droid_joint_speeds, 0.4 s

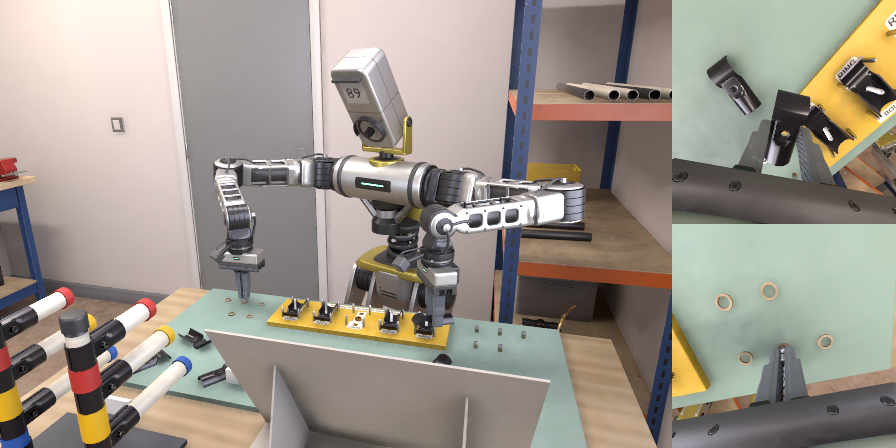R joints 96 41 -105 99 -87 79 -143, 456 -174 39, 0 0 -100, 35 -94 0, 4. L joints 110 75 -110 117 94 -87 -2, 374 330 89, 0 0 -100, -69 -73 0, 32. Torso joints 402. Base. Camera 1233 743 582, -75 -59 -29, -61 79 -2

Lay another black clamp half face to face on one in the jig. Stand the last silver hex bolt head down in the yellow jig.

[0.00, 0.00, 0.00, 0.00, 0.00, 0.00, 0.00, 1.00, -0.03, -0.46, 0.02, 0.34, 0.03, 0.14, 2.57, 0.80, 0.002, 0.000, 0.000, 0.000]
